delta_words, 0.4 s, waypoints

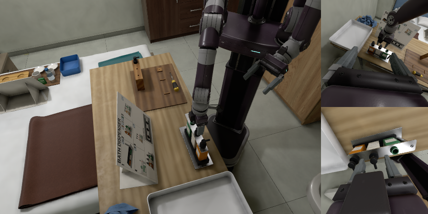R 124 869 598, 0 100 -2, -20 2 98, 58. L 352 639 646, -72 55 -43, -52 0 86, 94. Base. Camera 1062, -5 76 65, 100 7 0

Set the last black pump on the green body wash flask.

R left 39 up 22 away 66 tipaway 1 cw 16 tipright 1 L right 0 tipaway 0 B500500500
